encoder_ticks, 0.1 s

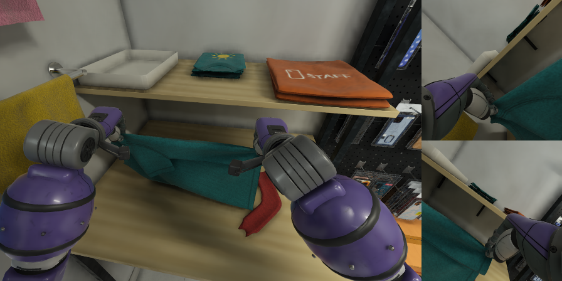R joints 59 19 -42 127 -5 -90 43, 534 -43 1060, 49 3 -87, 87 6 49, 0, tips 14 36 125, 22 50 125, 4 49 126, -13 47 121. L joints 37 23 8 132 3 -83 10, 516 334 1061, 44 26 -86, -86 -16 -49, 0, tips 17 -41 124, 20 -57 124, 6 -51 127, -12 -48 122. Torso joints 461. Base. Head 10 38. Camera 157 15 1361, 78 14 -61, 17 -98 0
2721,2262,1570,3488,1994,1019,2537,0,14,36,125,22,50,125,4,49,126,-13,47,121,2465,2306,2139,3547,2083,1099,2166,0,17,-41,124,20,-57,124,6,-51,127,-12,-48,122,461,0,0,2048,2162,2480

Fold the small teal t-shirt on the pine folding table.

2741,2260,1570,3513,1966,1007,2538,0,19,69,110,18,29,115,5,40,121,-13,47,121,2487,2312,2147,3562,2102,1112,2163,0,19,-71,109,20,-43,119,5,-38,120,-12,-48,122,461,0,0,2048,2162,2480
